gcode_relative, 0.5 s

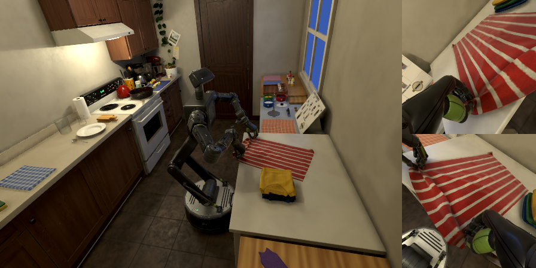R 297 -141 859, -34 16 -93, 94 13 -32, 0, tips 16 45 122, 21 58 126, 4 54 123, -12 52 121, -28 53 109. L 391 154 833, 2 -1 -100, -94 33 -2, 1, tips 16 -44 120, 21 -59 123, 4 -61 123, -12 -61 122, -28 -62 110. Base. Camera 459 -1439 1795, -27 83 -49, 96 24 -11

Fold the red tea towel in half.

T2 G91 G1 X1.3 Y-0.1 Z1.1 A0.0 B0.0 C0.0 S0.0
T2 M100 (thumb) 0.1 -5.6 -1.4
T2 M100 (index) -0.2 6.3 -0.7
T2 M100 (middle) -0.2 5.5 -0.5
T2 M100 (ring) 0.0 4.1 0.0
T2 M100 (little) 0.0 3.8 0.0
